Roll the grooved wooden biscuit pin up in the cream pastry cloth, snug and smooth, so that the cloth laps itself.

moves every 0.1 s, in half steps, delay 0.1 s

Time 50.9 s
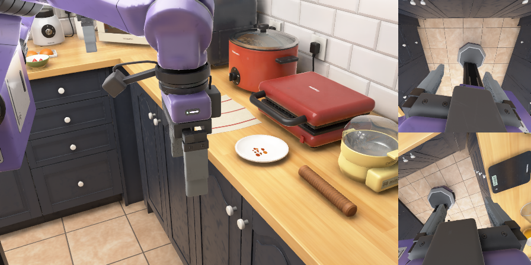C529 R487587370500600500522500402094e419527419 L417586535500600500522500402094e365547599

hold
B504500503
B514500509
B528500519
B542501528
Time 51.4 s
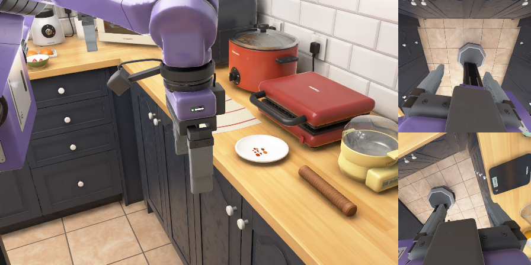C529 R490586372501600500523500403094e421527420 L418585536501600500523500403094e366547600

R514504508 B553502537
L510504506 B561502542
B566503544
R499498502 B568503545
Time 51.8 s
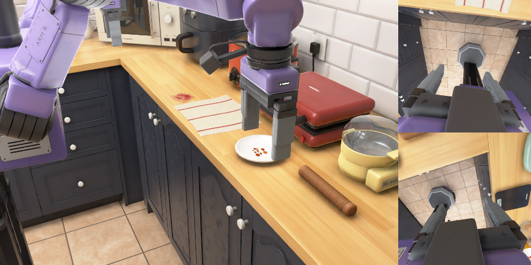C529 R527587397500600500534500406094e453527436 L436586551500600500534500406094e376547608

B565503544
B559502538
B550502532
B539501525
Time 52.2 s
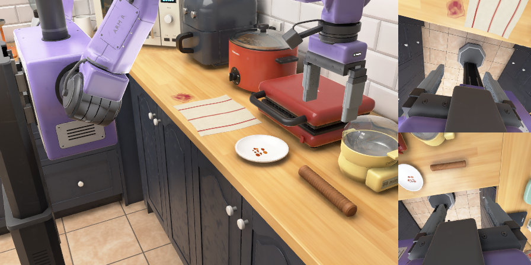C529 R559587425500600500545500411094e480527455 L451586568500600500545500411094e384547616

B525501516
R491496492
hold
hold
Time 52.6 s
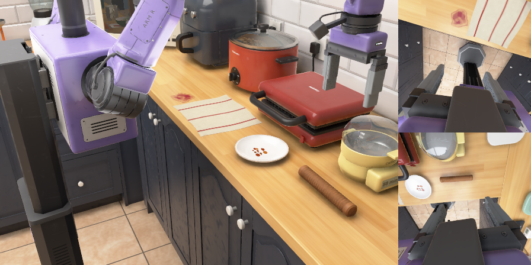C529 R566587432500600500547500412094e487527460 L454586572500600500547500412094e386547619

hold
hold
hold
hold
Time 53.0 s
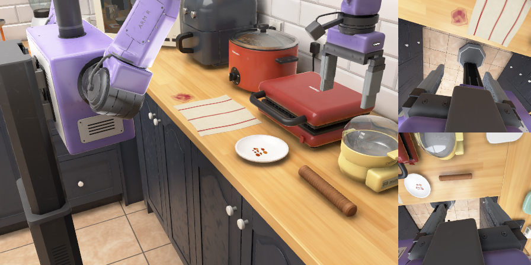C529 R565587431500600500547500412094e486527460 L454586572500600500547500412094e386547619

hold
hold
hold
hold
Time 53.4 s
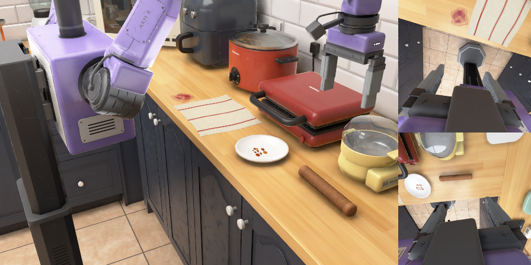C529 R565587431500600500547500412094e486527460 L453586571500600500547500412094e386547619

hold
L502500501
L504502500501498498500
L511504504501494494500
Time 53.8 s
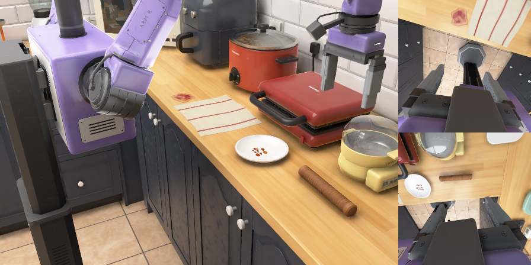C529 R565587431500600500547500412094e486527460 L454586572500600500547500412094e386547619

L523510509503488490500
L536514514504484486500
L546518517504478481500e503500499
L556520519504474477500e500498500
